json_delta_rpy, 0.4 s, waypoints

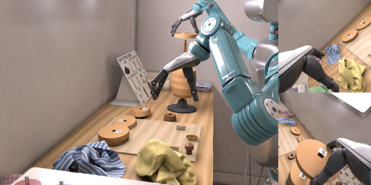R 457 -490 1180, -2 18 -98, 94 35 4, 96, tips 15 -18 120, 21 114 120, 4 110 123. L 409 319 1052, 0 0 -100, -100 0 0, 96, tips 15 12 123, 21 -106 124, 4 -106 125. Base. Camera 313 1260 1289, 21 -95 -24, -98 -22 2

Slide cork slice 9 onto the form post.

{"right": {"position": {"x": 0.8, "y": 0.9, "z": -10.1}, "rotation": {"roll": 0.9, "pitch": 0.1, "yaw": 0.5}, "thumb": {"thumb_x": 0.0, "thumb_y": 17.1, "thumb_z": 4.0}, "index": {"index_x": -1.1, "index_y": -15.9, "index_z": 4.8}, "middle": {"middle_x": 0.0, "middle_y": -7.5, "middle_z": 0.9}}, "left": {"position": {"x": 0.0, "y": 0.1, "z": 0.0}}}
